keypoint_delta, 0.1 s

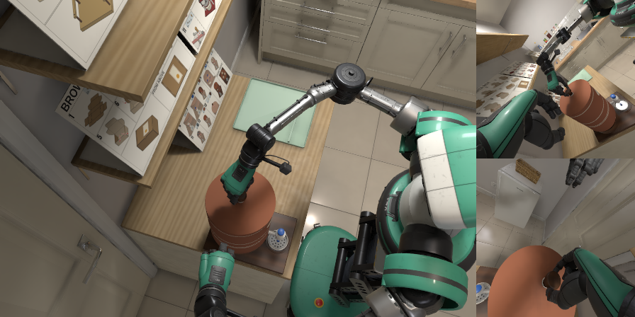R 3 1163 440, 1 100 1, -64 1 -77, 18, tips 14 24 124, 16 70 125, 7 44 71, -10 40 62, -21 39 56. L -45 1036 208, -11 95 29, -24 26 -94, 24, tips 15 -27 124, 23 -67 125, 6 -66 125, -10 -40 66, -22 -40 59. Base. Camera 1556, 0 90 43, 100 0 0

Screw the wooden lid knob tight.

R501500500494501479500500519t502514497i502484496m500500498r500500497l500501498 L500500500501499503498502495t500499500i500500500m500500500r500500500l501500499 B500500500
